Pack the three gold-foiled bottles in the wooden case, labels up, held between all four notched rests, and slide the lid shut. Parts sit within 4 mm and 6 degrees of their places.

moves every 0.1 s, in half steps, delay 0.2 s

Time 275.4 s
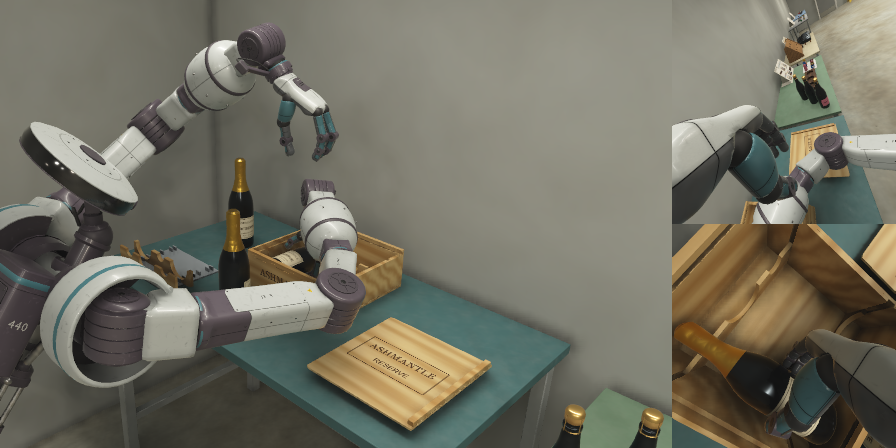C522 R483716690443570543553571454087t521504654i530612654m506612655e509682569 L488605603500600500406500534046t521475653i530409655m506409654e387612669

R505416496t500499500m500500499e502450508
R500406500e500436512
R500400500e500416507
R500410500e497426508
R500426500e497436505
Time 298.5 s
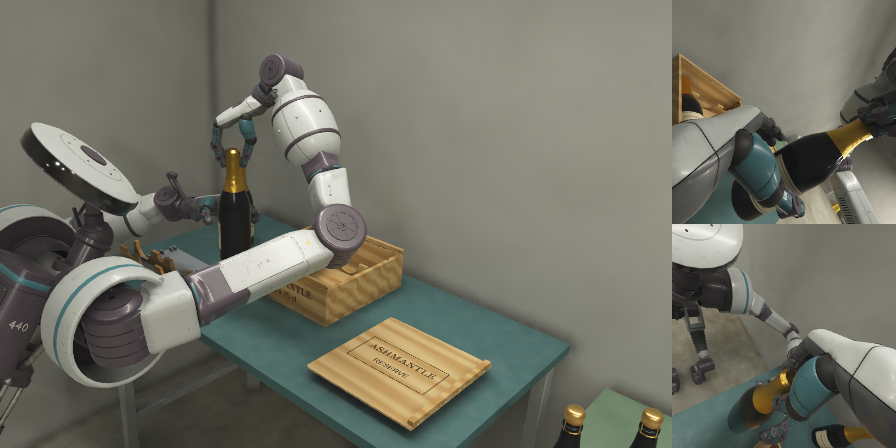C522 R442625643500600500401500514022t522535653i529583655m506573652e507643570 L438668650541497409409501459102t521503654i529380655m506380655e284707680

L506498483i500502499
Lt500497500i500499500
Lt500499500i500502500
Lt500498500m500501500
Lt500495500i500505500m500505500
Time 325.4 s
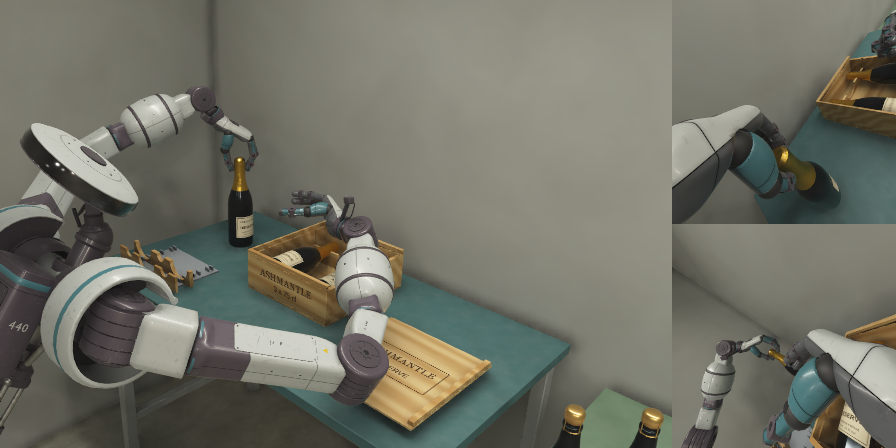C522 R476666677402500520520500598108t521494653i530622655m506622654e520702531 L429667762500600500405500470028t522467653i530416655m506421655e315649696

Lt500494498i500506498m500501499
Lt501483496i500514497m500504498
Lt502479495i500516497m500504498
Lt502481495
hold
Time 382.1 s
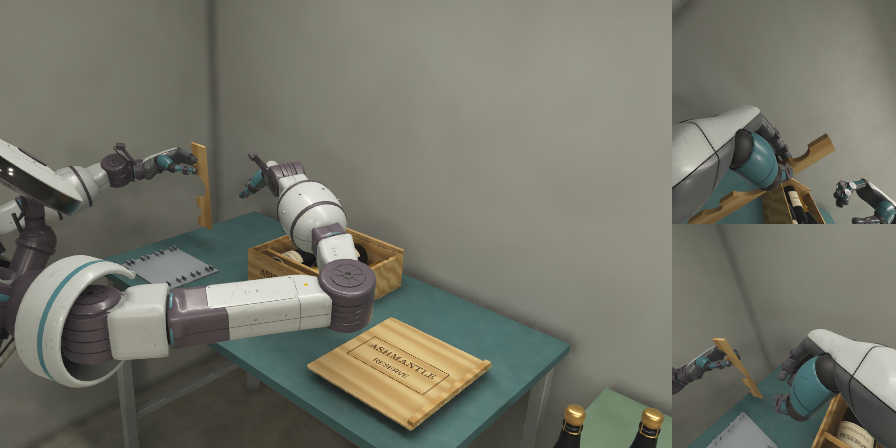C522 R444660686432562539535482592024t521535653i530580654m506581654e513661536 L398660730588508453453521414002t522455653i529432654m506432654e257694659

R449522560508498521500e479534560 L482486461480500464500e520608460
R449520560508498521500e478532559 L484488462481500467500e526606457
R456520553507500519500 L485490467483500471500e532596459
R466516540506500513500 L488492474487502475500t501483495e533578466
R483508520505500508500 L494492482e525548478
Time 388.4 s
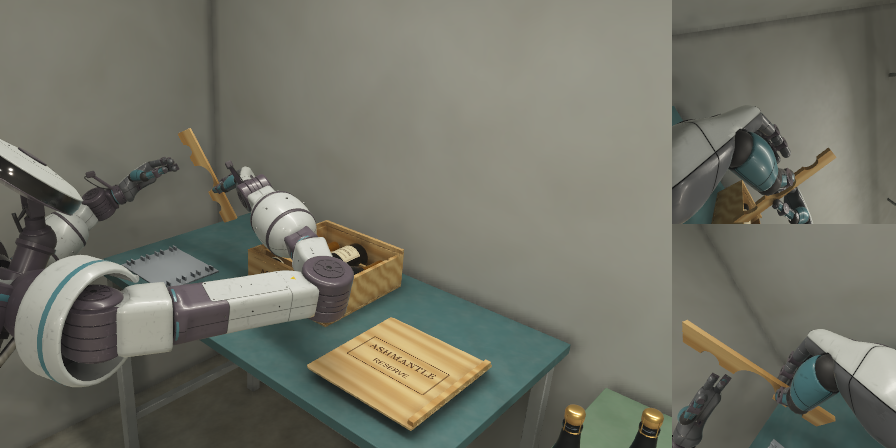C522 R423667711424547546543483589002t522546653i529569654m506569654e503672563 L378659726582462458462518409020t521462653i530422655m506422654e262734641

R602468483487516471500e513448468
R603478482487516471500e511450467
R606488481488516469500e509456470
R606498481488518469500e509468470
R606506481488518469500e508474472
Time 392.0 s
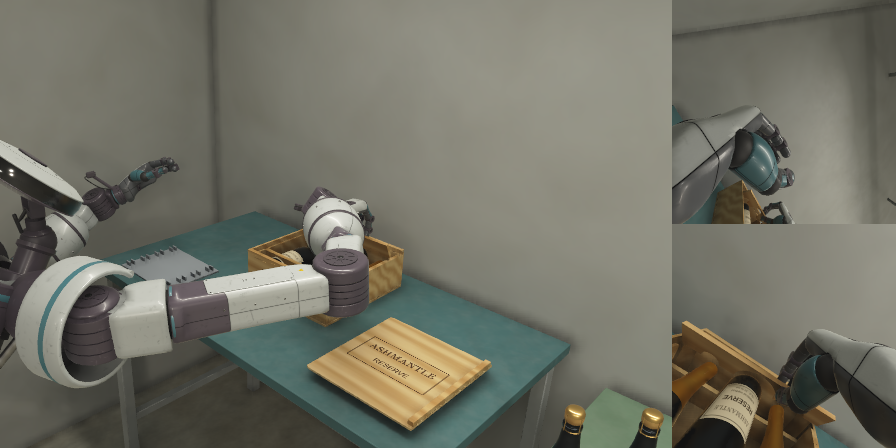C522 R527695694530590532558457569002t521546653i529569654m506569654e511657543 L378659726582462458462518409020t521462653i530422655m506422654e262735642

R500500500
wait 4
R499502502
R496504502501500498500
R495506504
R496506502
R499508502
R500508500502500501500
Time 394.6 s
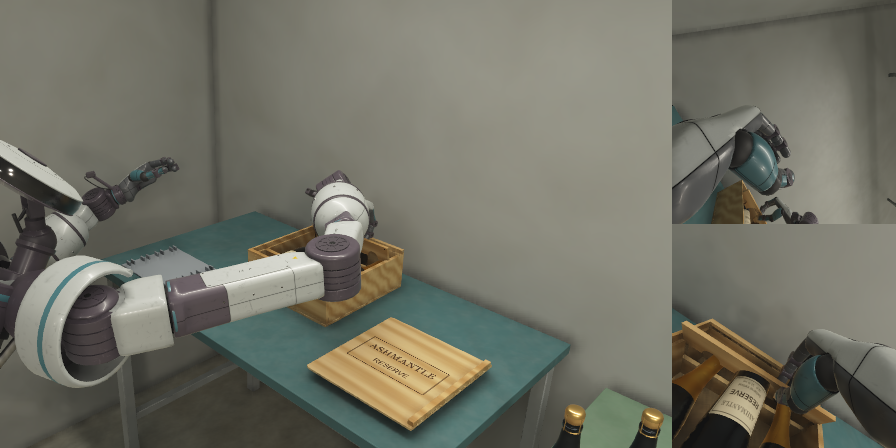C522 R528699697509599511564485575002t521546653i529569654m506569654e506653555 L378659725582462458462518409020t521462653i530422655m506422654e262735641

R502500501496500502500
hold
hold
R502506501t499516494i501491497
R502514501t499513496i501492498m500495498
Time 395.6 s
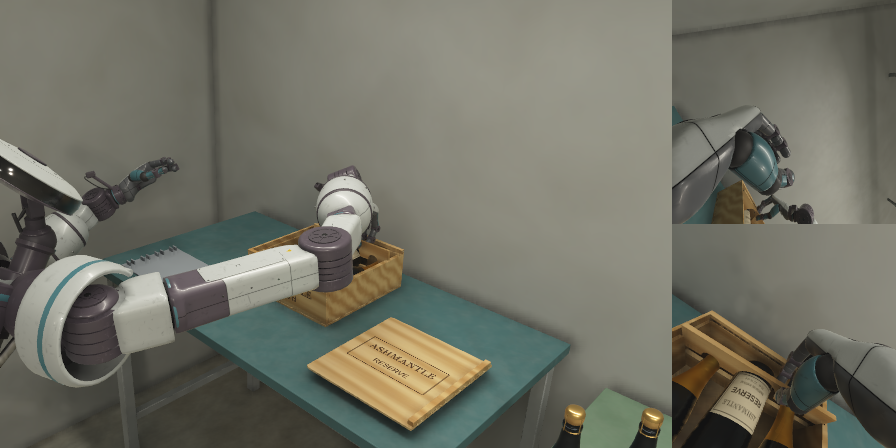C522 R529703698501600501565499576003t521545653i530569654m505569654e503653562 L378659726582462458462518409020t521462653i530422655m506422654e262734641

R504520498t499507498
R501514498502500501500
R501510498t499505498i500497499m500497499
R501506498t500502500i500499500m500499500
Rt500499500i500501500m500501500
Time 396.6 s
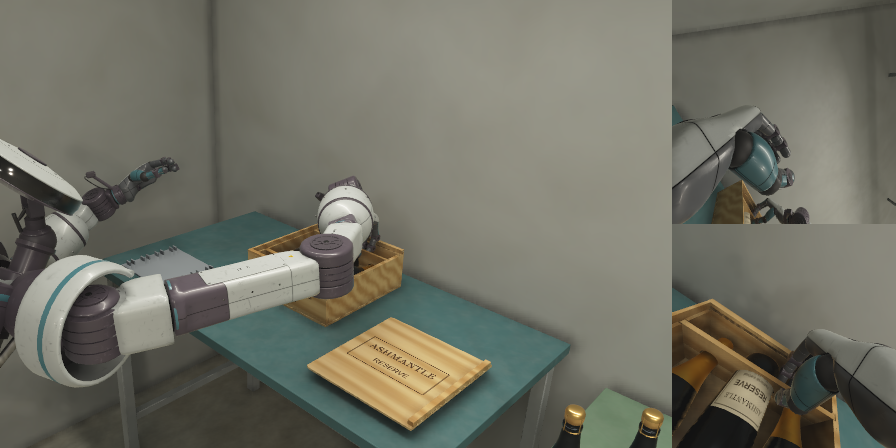C522 R530709698500600501565499576007t521544654i530571655m506570655e503657561 L378659726582462458462518409020t521462653i530422655m506422654e263734641

Rt501495500m500506500
Rt501497500
Rt501500500i500501500m500503500
Rm500503500
hold
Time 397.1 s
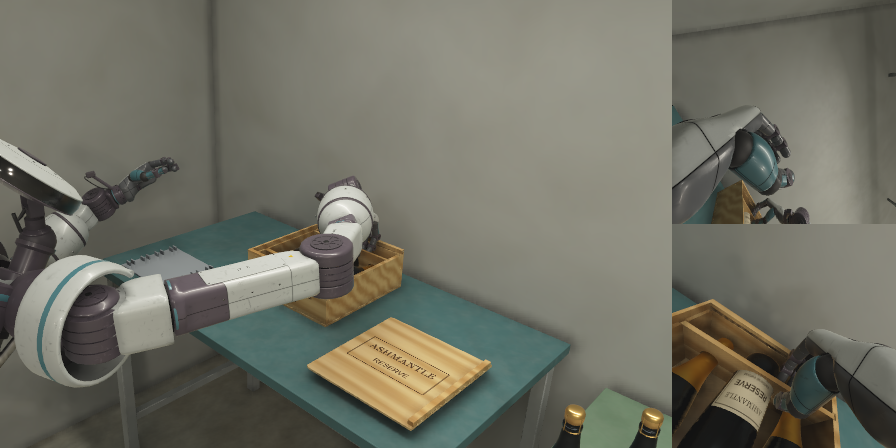C522 R529709698500600502565499576017t521538654i530577655m506575654e503657561 L378659725582462458462518409020t521462653i530422655m506422654e262734641

Rm500504501
hold
Rm500505502
hold
R502500501
R502490501
R501478503m499505501
R501458503e496476507
R500440500m500499500e495468504
R500418500m500497499e493462503
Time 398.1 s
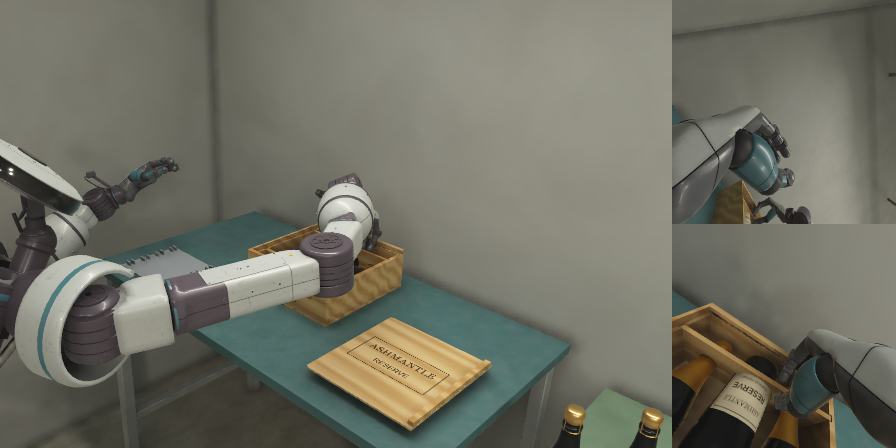C522 R529706698500600502565499576019t521539654i530577655m506580655e503656561 L378659726582462458462518409020t521462653i530422655m506422654e262734641

R500412500e492464509
R500424500m500498499e491466506
R500442500
R500466500
hold
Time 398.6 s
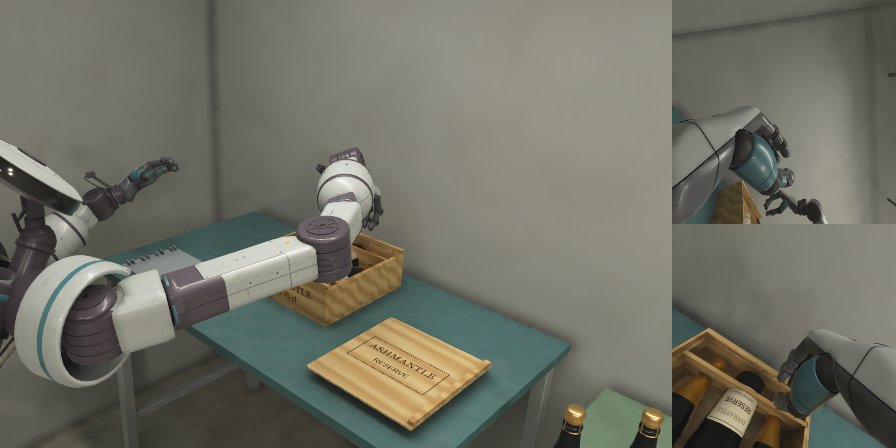C522 R530687698500600502565499576018t521539654i530577655m505578654e502647562 L378659726582462458462518409020t521462653i530422655m506422654e262734641

hold
hold
L500498500
R500494500e500508504 L500492500
R500484500e500514504 L500484500e517500496
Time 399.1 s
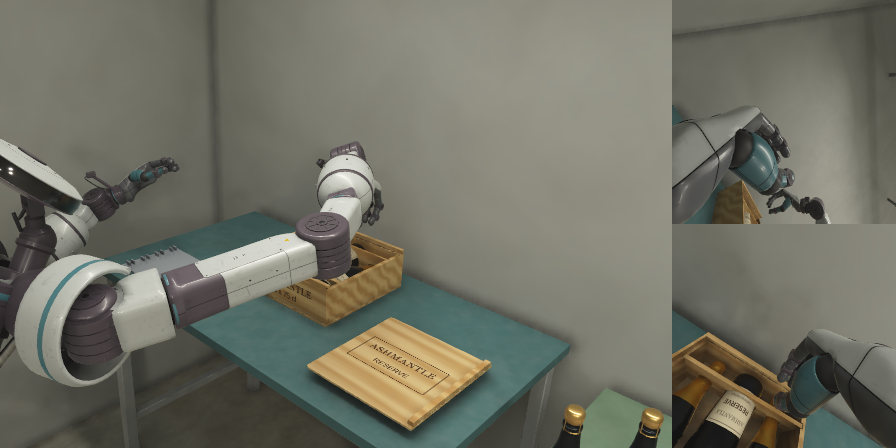C522 R530684698500600501565499576018t521539654i530577655m506578654e501645563 L378659726582462458462518409020t521462653i530422655m506422654e263734641

R500474500e499512506 L498474499e529498492
R500464500e496500507 L499466497e531488491
R499458497e493492507 L499456497e529478492
R498448499e492486509 L500448500e528470496
R500446500e489482510 L500444500e527466498
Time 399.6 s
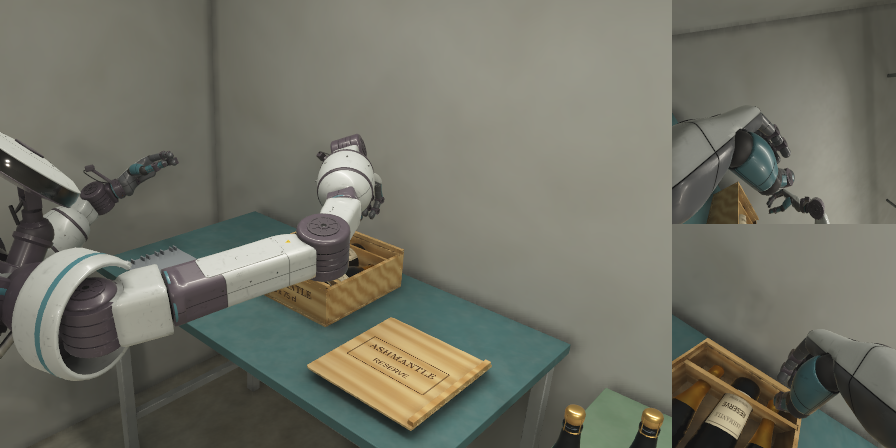C522 R530678698500600502565499576018t521539654i530577655m506578654e501647564 L378653725582462458462518409020t521462653i530422655m506422654e267733640

R500450500e489478510 L500450500502500501500e523464498
R499454502e490474508 L500454500e519464495
R499456502e491474506 L500458500e517464496
R500456500e491472506 L500456500e514464497
R500458500e492472505 L500456500e514464497
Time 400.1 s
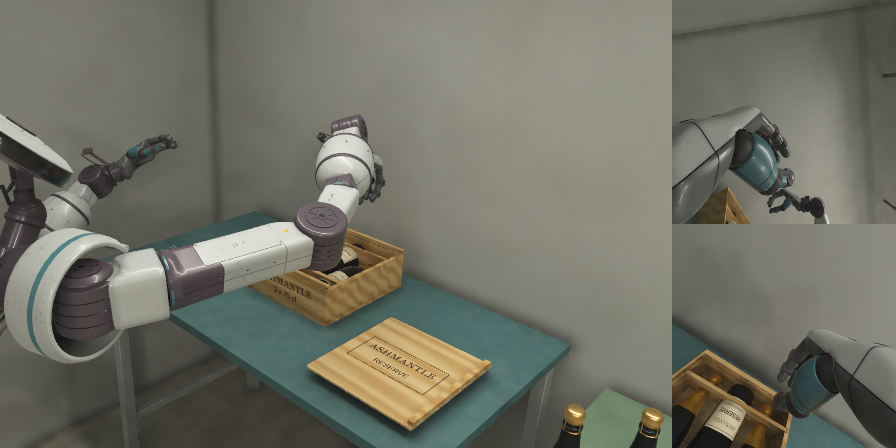C522 R529664698500600502565499576018t521539654i530577655m506578654e498642566 L378640725582462458462519409020t521462653i530422655m506422654e273724639

R500458500e492472505 L500458500501500498500e515464495
R500456500e491470504 L500456500e515462495
R500454500501500498500e492466502 L500456500e513460494
R500454500e491464504 L500454500e515458495
R500452500e490464505 L500452500e515456495
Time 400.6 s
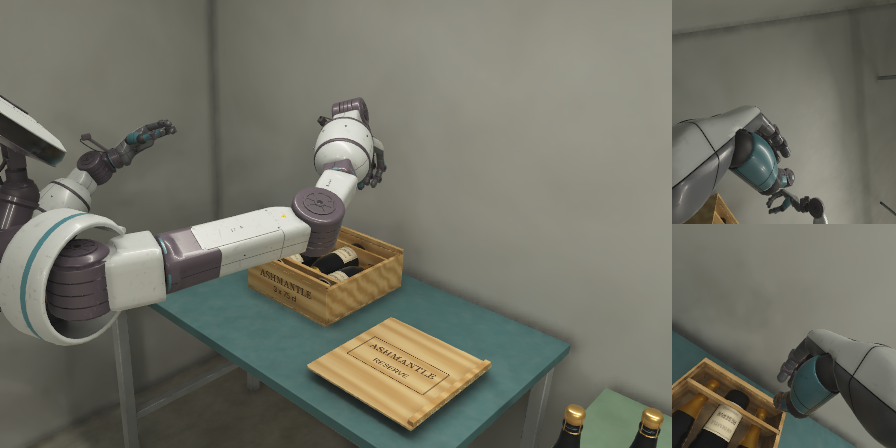C522 R529653698500600502565499576018t521539654i530577655m506578654e496634568 L378628725582462457462519410020t521462653i530422655m506422654e277715638

R500454500e488464504 L501452498e515456495
R500454500e488462504 L500454500e513456494
R500452500e488462504 L500454500e513456494
R500454500e486462503 L498454499e514456492
R498454499e485460505 L499454497e516454493
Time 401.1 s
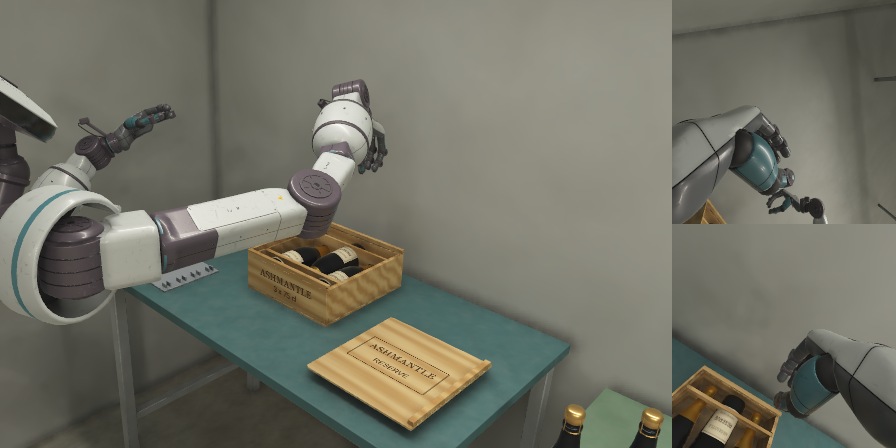C522 R530640698500600502565498576018t521539654i530577655m506578654e493625569 L377616725582462458462519409020t521462653i530422655m506422654e280704637

R498454499e483460504 L500454500e515452491
R500452500e482458503 L500452500e517450492
R500458500500500500500e481458505 L500456500e518452490
R500460500e478460505 L500462500e517452487
R500462500e474460505 L500462500e518450486
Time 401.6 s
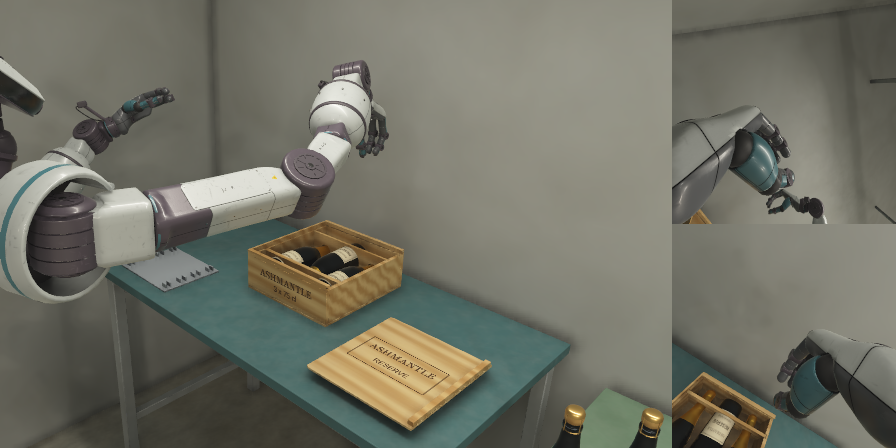C522 R529628697500600502565498576018t521539654i530577655m506578654e489614570 L377604725582462457462519410020t521462653i530422655m506422654e285692635

R500464500e470458507 L500464500e522448483
R499474502e465458507 L502472501e522448480
R501488503e465464507 L502484501e523456479
R501502503497500501500e470484510 L502498504499500502500e519476484
R502514501e484504511 L501510506e515494491
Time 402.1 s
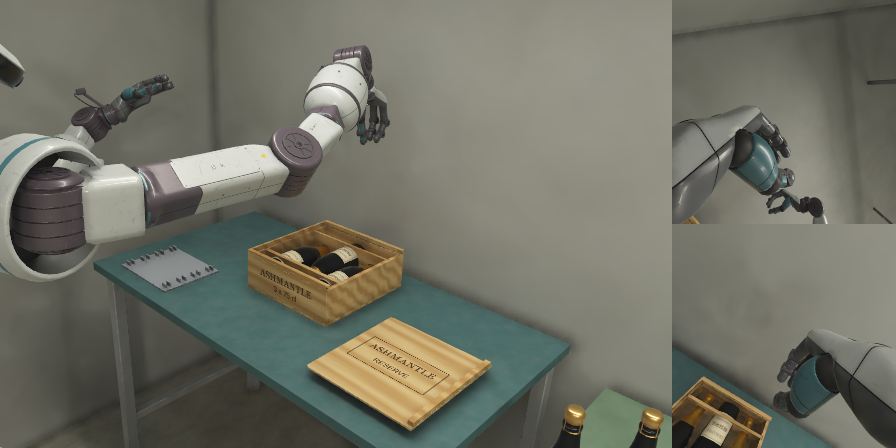C522 R529619698500600503565498576018t521539654i530577655m506578654e481603572 L378595725582462457462519410020t521462653i530422655m506422654e290679631

R501514503 L504512505
L501494503500500500500
R500484500
hold
hold
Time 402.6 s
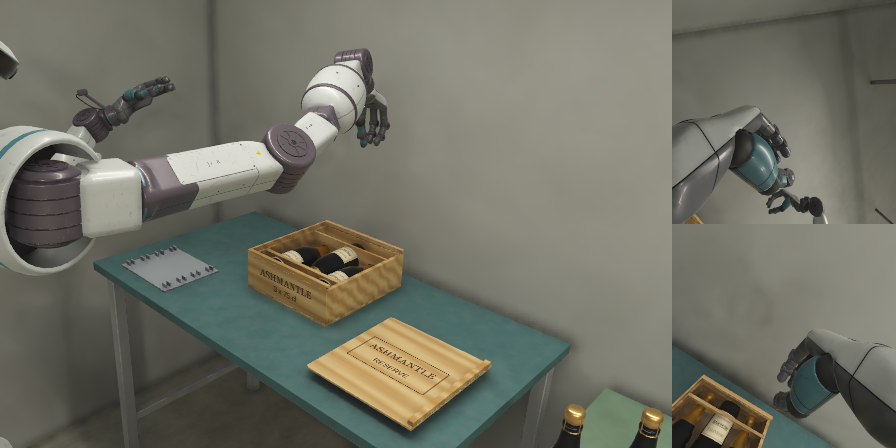C522 R530622698499600501565500576018t521539654i530577655m506578654e477602574 L378596726582462458462518409020t521462653i530422655m506422654e293676629

B502498495
B505495486
B509492474
B513488464
B517484454
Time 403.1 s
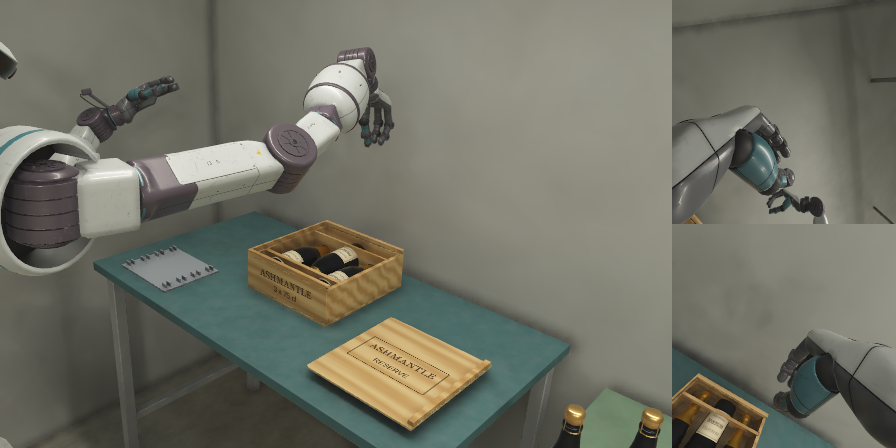C522 R535621694500600501566499575018t521539654i530577655m506578654e479602572 L384596725581462456460518410020t521462653i530422655m506422654e296676630

B520481446
B522478437
B524476431
B526474425
B528472421
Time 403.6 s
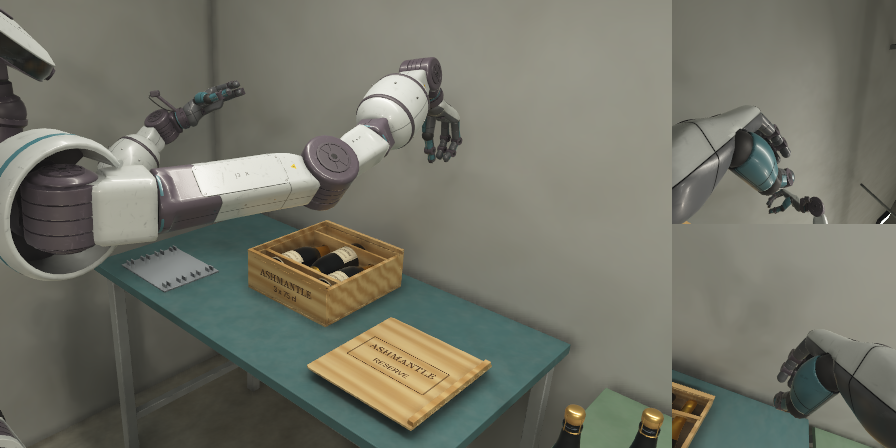C522 R580621658500600501579499561018t521539654i530577655m506578654e500602551 L437596717571462441443518420020t521462653i530422655m506422654e329676639

B528471417
B529470416
B529470415
B529471417
B527472419
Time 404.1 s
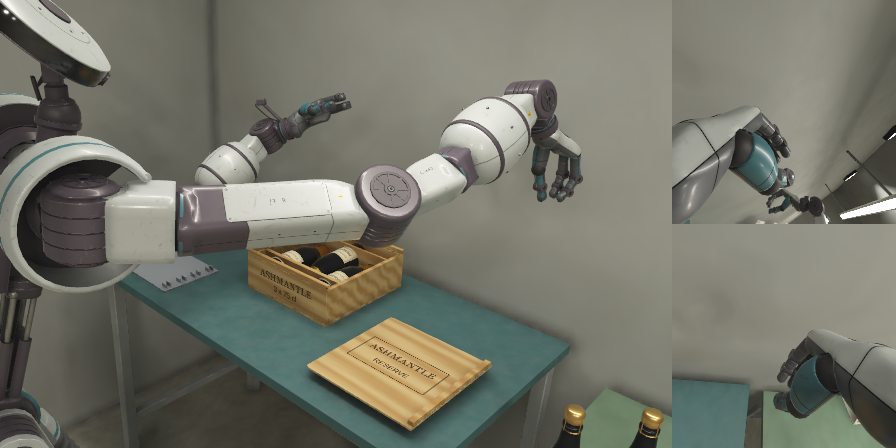C522 R633621588500600501593499535018t521539654i530577655m506578654e525602509 L514596686551462423423518439020t521462653i530422655m506422654e386676642

B526473423
B525475429
B523478436
B520480443
B517483451
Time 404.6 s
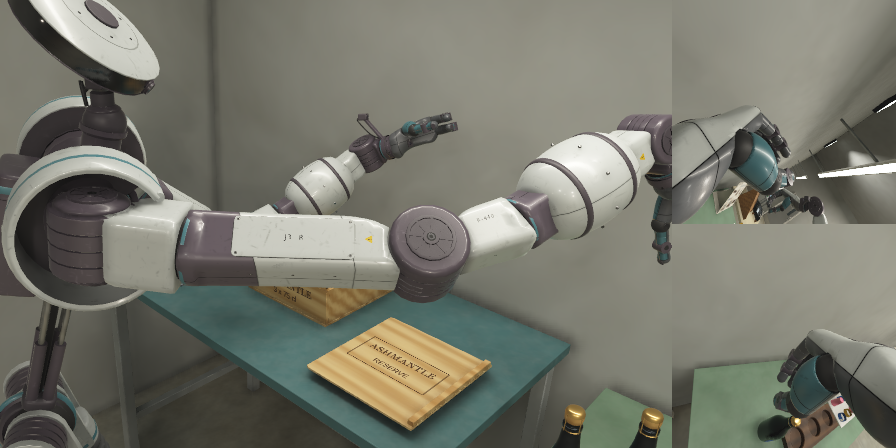C522 R663621509500600502600499509018t521539654i530577655m506578654e538602462 L575596635528462412409518463020t521462653i530422655m506422654e442676629

B514487461
B510491471
B507494482
B503497492
hold
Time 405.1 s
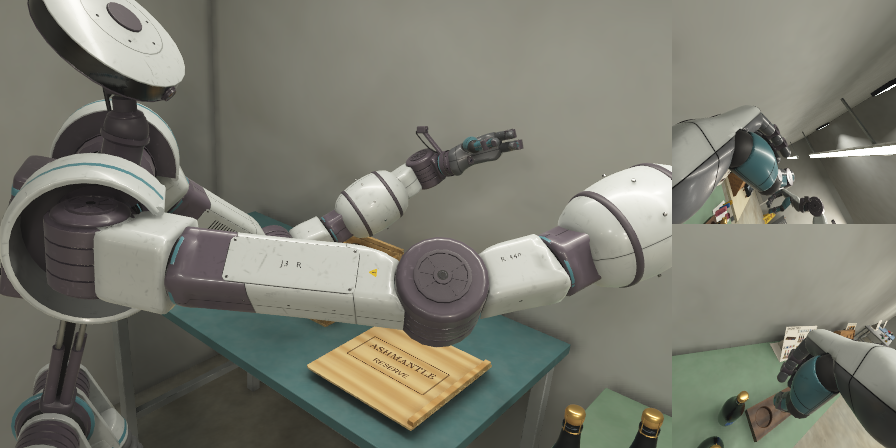C522 R669621464501600502600500494018t521539654i530577655m506578654e538602434 L601596602515462409404518477020t521462653i530422655m506422654e471676614

hold
hold
hold
hold
hold
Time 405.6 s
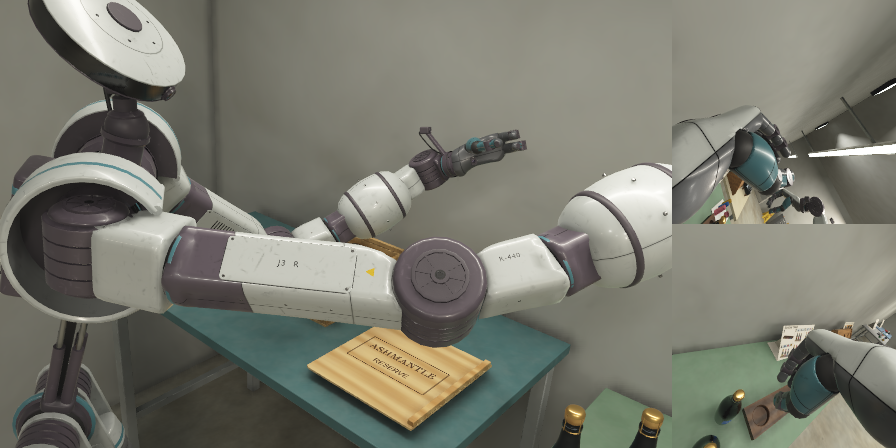C522 R669621463501600501600499493018t521539654i530577655m506578654e538601432 L601596602515462409404518477020t521462653i530422655m506422654e473676612

hold
hold
hold
hold
R499500502501490498500t500497500i500503500m500503500 L499514497507502500500t500503500i500497500m500497500
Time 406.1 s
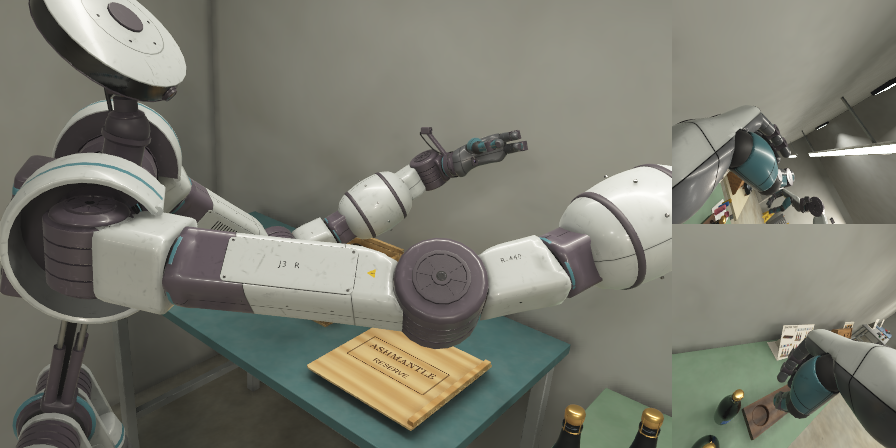C522 R669621463501600501600499493018t521539654i530577655m506578654e538601431 L602596601515462409404518477020t521462653i530422655m506422654e473676612

R500500504503480499500t500493500i500507500m500506500 L500528496515504498500t500507500i500494500m500493500
R499500506504470498500t500492500i500508500m500507500 L500544493524508496500i500494500
R495498511504464498500 L499550490530510497500
R483504516504460498500 L496558491532510498500
R466510524507460497500 L497556489533510497500
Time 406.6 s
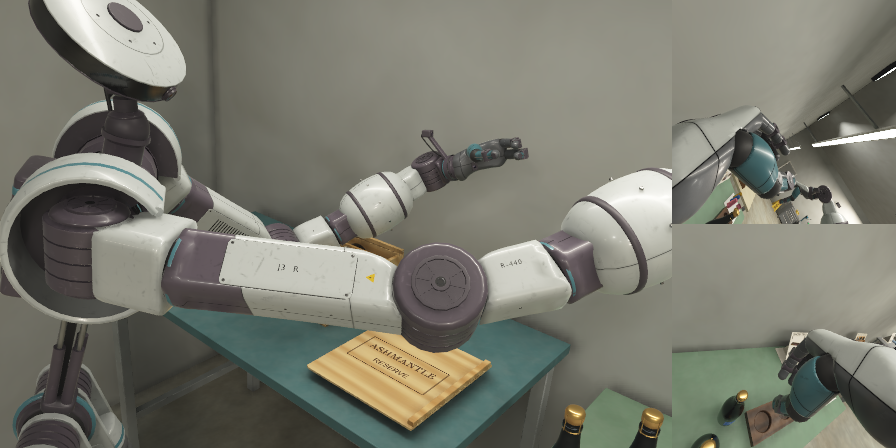C522 R669621464502600503600498509031t521532654i530584655m506584654e538602430 L601603600510473404404522483032t521468653i530416655m506416654e473675614

R445516532507460497500 L497556489533510497500
R430518537506460499500 L498554487533510497500
R423520541506460499500 L498556487533510497500
R422522543507458500500e478550456 L497556489533510497500
R420522545506458501500 L499556490533510497500
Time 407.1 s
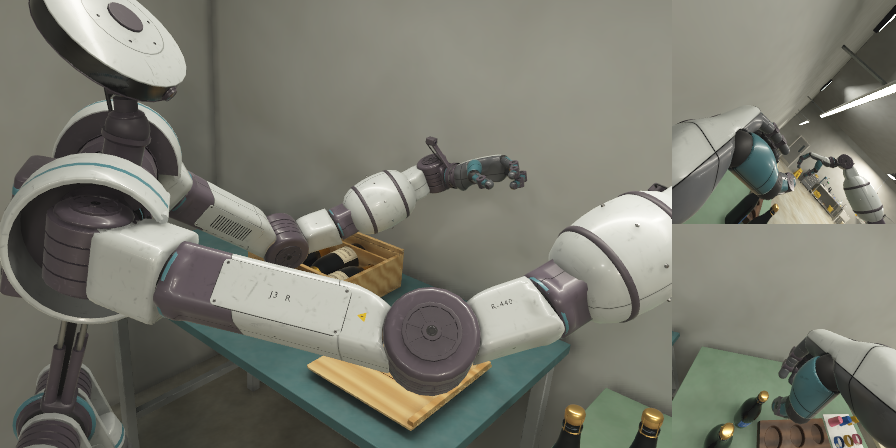C522 R657624471503600507590494543034t521531654i530585655m506585654e535613421 L600619597502500400404527499033t521469653i530415655m506415654e474670619

R420520545506458501500 L498556487533510497500
R420522545506460501500 L500558486533510497500
R422524543506460501500 L500556486533510497500
R422520543506458501500 L500554486533510497500
R420522542506458501500 L500556486533510497500
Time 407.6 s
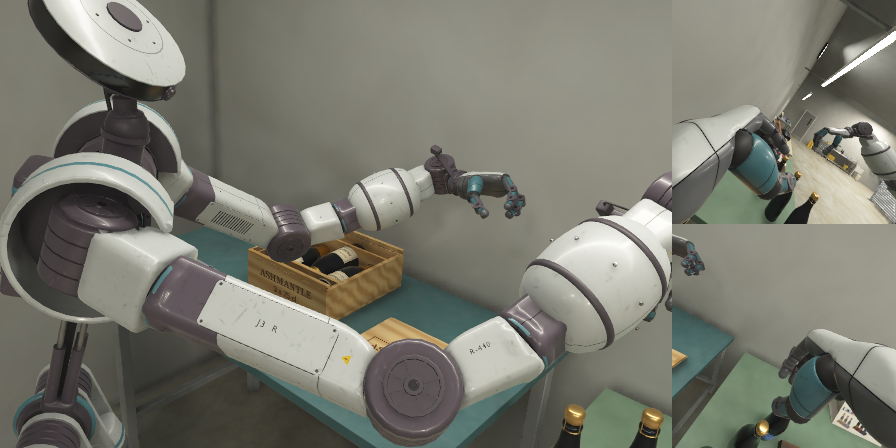C522 R636629483502599512569490572034t521531654i530585655m506585654e530625411 L599635593493528404405529515033t521469653i530415655m506415654e476665622

R422520543504460500500 L501556484533510497500
R420522545504460500500 L501556484533510497500
R422522546506458501500 L499556483533510497500e505484510
R420524545506458501500 L499556483533512497500e505486510
R420526545504458500500e492526505 L499556483533510497500e506488506
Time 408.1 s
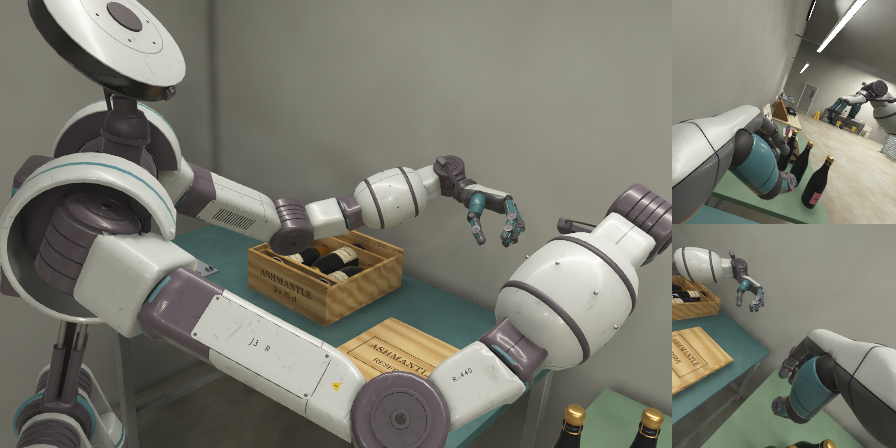C522 R616634494499599515538486591034t521531654i530585655m506585654e526635409 L599651590486554417408525532033t521469653i530415655m506415654e478661624

R422530543504458500500 L500556481533510497500
R424536542504460500500 L500556481533510497500
R424550542503460502500 L498558480533510497500
R426566544503458502500 L500560481533510497500
R429574543504458500500 L500556481531510496500
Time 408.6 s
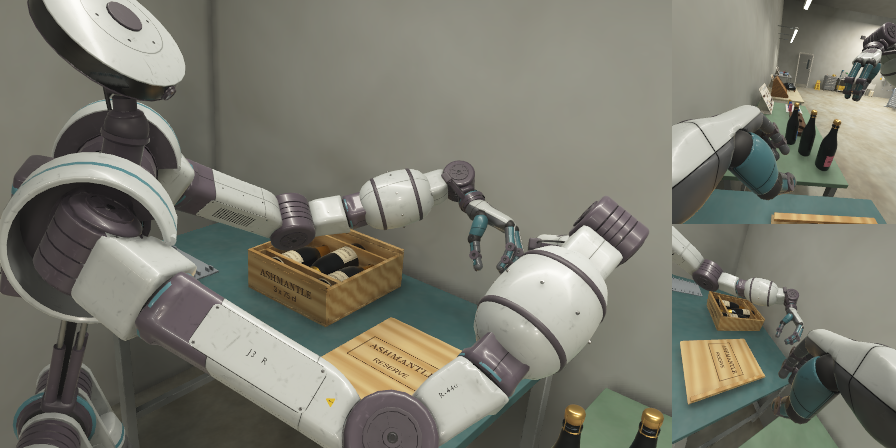C522 R596642505494598518503482598034t521531654i530585655m506585654e523643410 L598667586481576438413516546033t521469653i530415655m506415654e479658624

R434588539504462500500 L500558481531510496500
R439598533504464500500 L498558480533510497500
R445602532503466499500 L499556478533510497500
R449604529503468499500 L499558478533510497500
R452606529502470501500e481542519 L498562480531510496500
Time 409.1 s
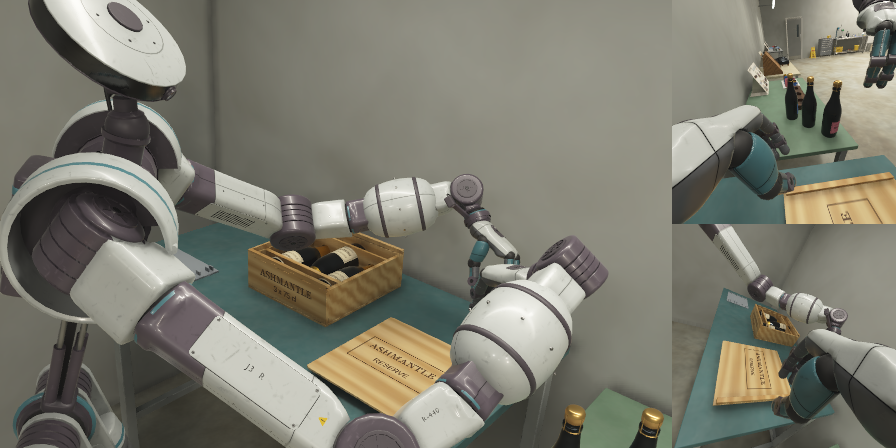C522 R579663515489598519469479593034t521531654i530585655m506585654e519656415 L598683582479591463418504557033t521469653i530415655m506415654e480658623

R452604529503470499500e483538520 L498560480531510496500
R452602529503470499500 L498560480531510496500
R450602528503468499500 L498558477533510497500
R450604528503468499500 L497562479533510497500
R453600527504470498500 L498560480530510497500
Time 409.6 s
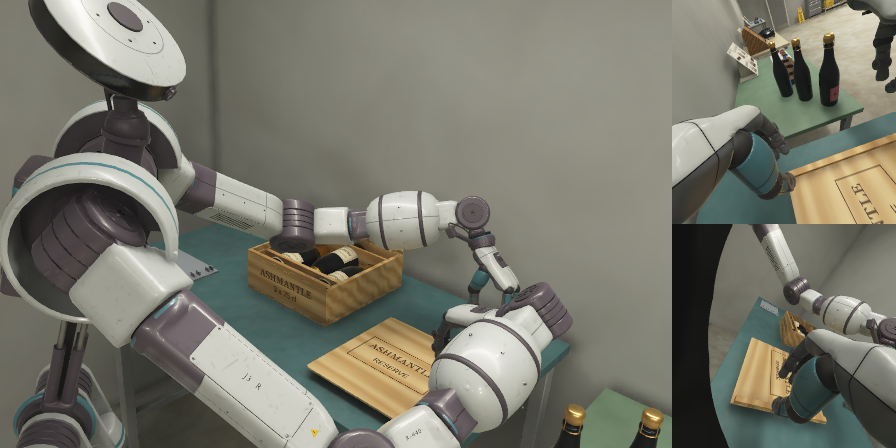C522 R566690522485597518445477580034t521531654i530585655m506585654e514667420 L598699578480598492423489563033t521469653i530415655m506415654e481659621

R459586524502476497500 L498552485525510497500
R468566518501480498500 L498538487520508498500
R482534510 L498520492513504498500
R493512503500496500500
hold
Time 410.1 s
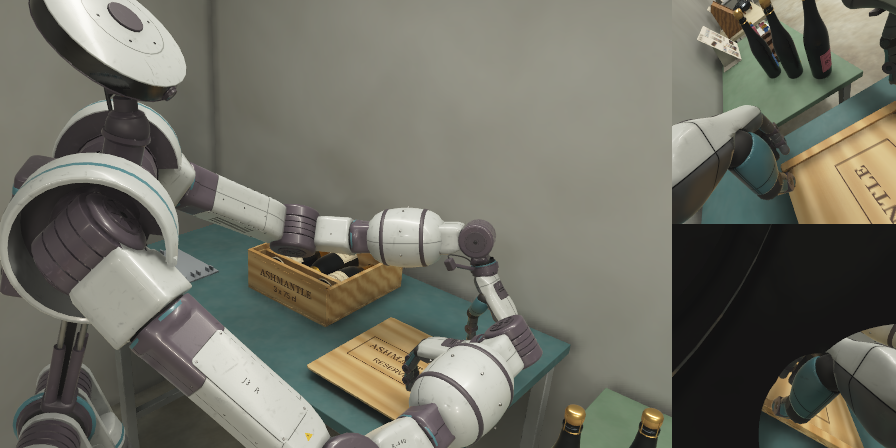C522 R555712528482597517428476565034t521531654i530585655m506585654e510676428 L597712575482597516428476565033t521469653i530415655m506415654e483661617

L500500500
Re506494494 L500502500
Re516476482 Le501496506
Re527456472
Re532446468
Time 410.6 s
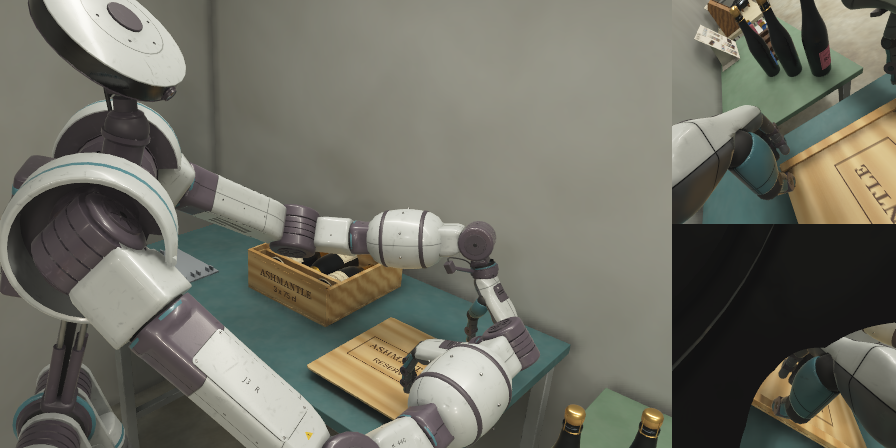C522 R555712528482597516428476565034t521531654i530585655m506585654e510676428 L597712575482597517428475565033t521469653i530415655m506415654e483661617

Re531444470
R500502500e531444472
Re529440476
Re529440480
R501498498e528442482
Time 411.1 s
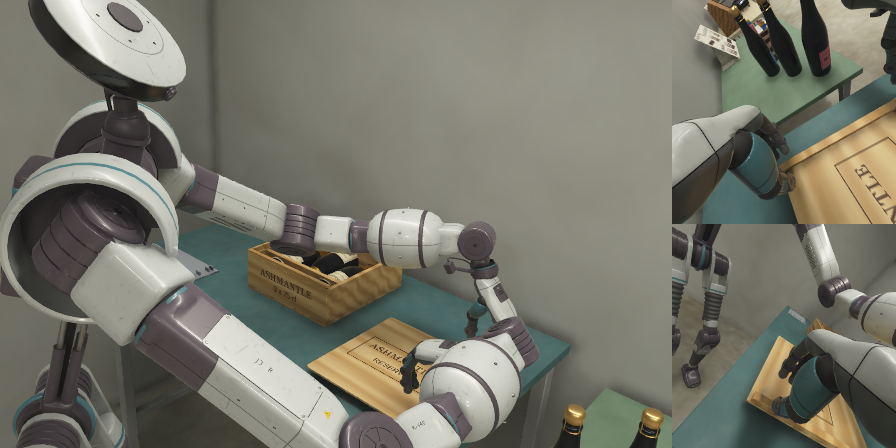C522 R555712528482597516428476565034t521531654i530585655m506585654e517663421 L597712575482597517428475565033t521469653i530415655m506415654e483661617

Re527442486
Re525442490
Re525440494
Re523442498
Re515458498
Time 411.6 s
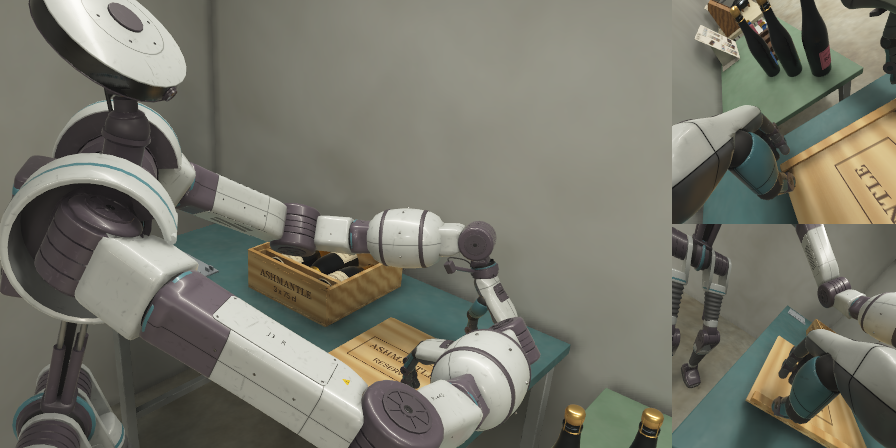C522 R555712528482597516428476565034t521531654i530585655m506585654e524647417 L597712575482597517428475565033t521469653i530415655m506415654e483661617

R503498499
R501500498500500500500
hold
hold
R499512497500502500500 L503512495
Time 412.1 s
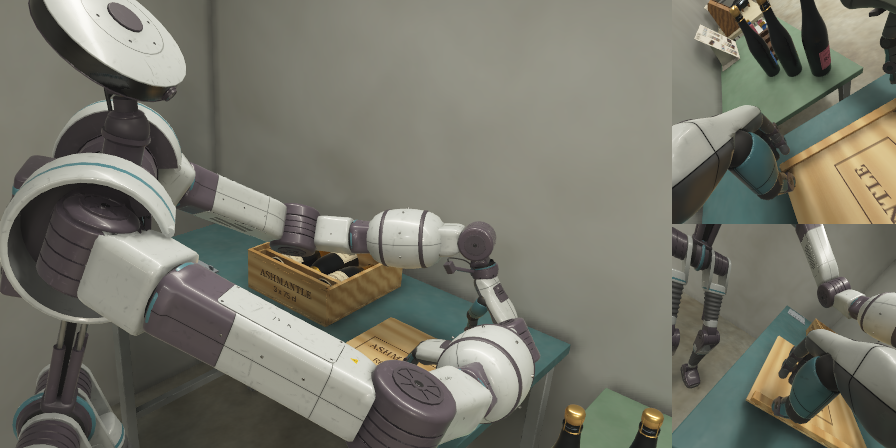C522 R555712528482597516428476565034t521531654i530585655m506585654e528639417 L597712575482597517428475565033t521469653i530415655m506415654e483661617

R499528494 L505528491498502499500
R498540492500502500500 L506542487498504499500
R500540493500502500500 L506544490500504500500
R500536496 L504540493
R499532497e499508506 L502534497
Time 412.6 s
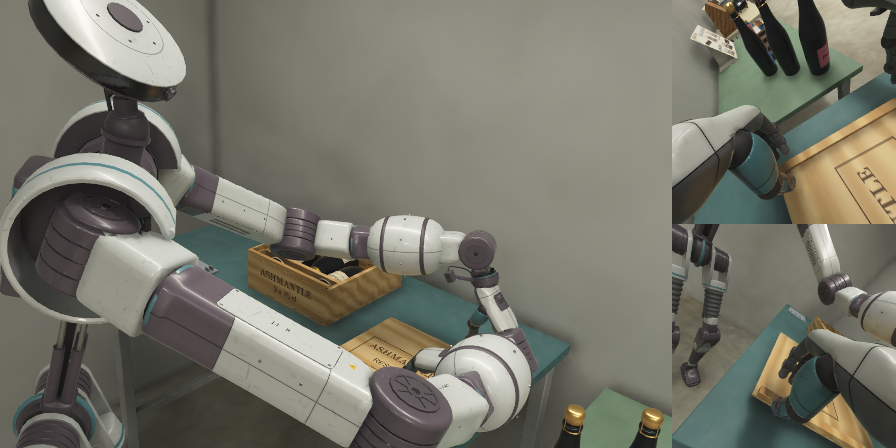C522 R555718527482597516429476566034t521531654i530585655m506585654e526642416 L598718573483597516429476566033t521469653i530415655m506415654e483662615

R498526499 L500526500
R500520500 L500520500
L499514502
R499504502
hold
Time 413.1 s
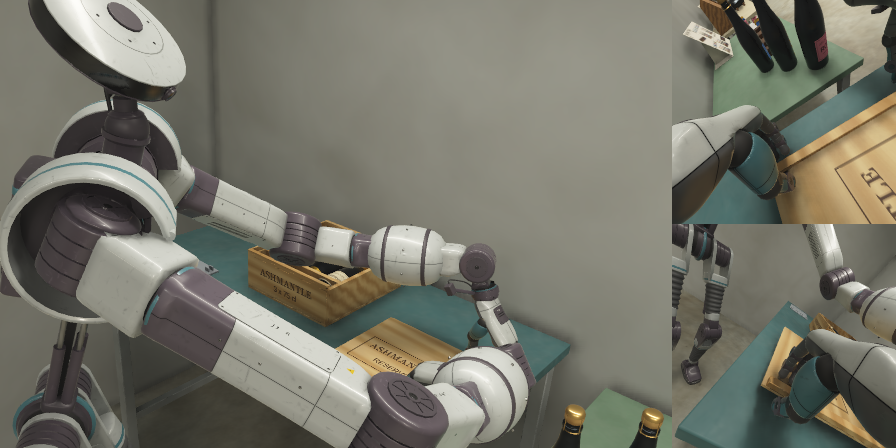C522 R555725526482597516429476566034t521531654i530585655m506585654e526645418 L598726572482597516429476567033t521469653i530415655m506415654e484664612

Rt500504500i500498500m500498500 Lt500496500i500502500m500501500
Rt500508500i500495500m500495500 Lt500493500i500505500m500505500
Ri500495500
Rt500506500i500495500m500495500 Lt500495500i500505500m500505500
Rt500505500i500495500m500495500 Lt500495500i500505500m500505500
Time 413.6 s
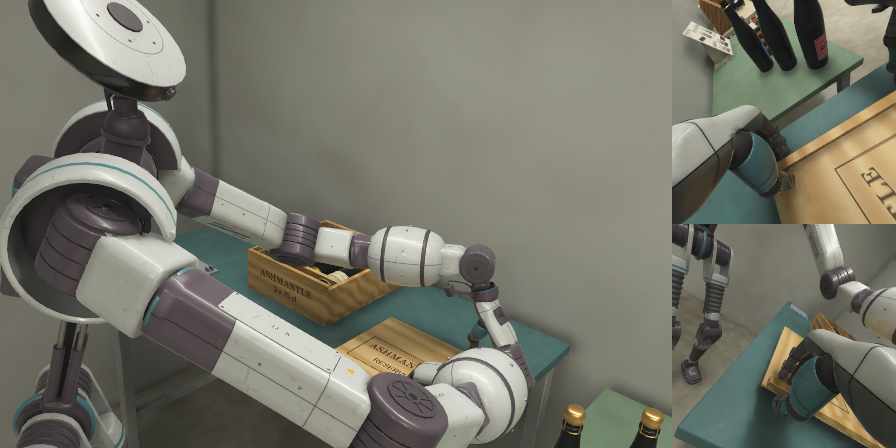C522 R555725527482597516429476566026t521535654i530583655m506582654e526645418 L598726572482597517429476567026t521465653i530418655m506418654e483665612

Rt500505500i500495500m500495500 Lt500496500i500505500m500505500
Rt500505500i500494500m500495500 Lt500495500i500505500m500505500
Rt500500499i500494500m500495500 Lt500495500i500506500m500505500
Ri500494500m500495500 Lt500495498i500504498m500501499
Rt500504499i500498499m500499499 Lt502485495i499509497m500503498
